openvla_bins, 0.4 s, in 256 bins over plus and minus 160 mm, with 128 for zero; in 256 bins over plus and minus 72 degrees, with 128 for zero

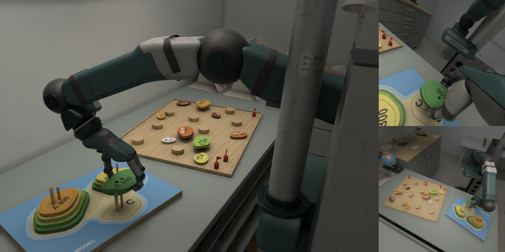R -154 126 780, 4 85 52, 91 19 -38, 61, tips 15 9 124, 21 84 125, 4 84 125. Base. Camera 541, 3 -91 -40

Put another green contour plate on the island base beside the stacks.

124 141 136 128 128 128 122 128 128 128 128 128 128 128 128 128 128 128 128
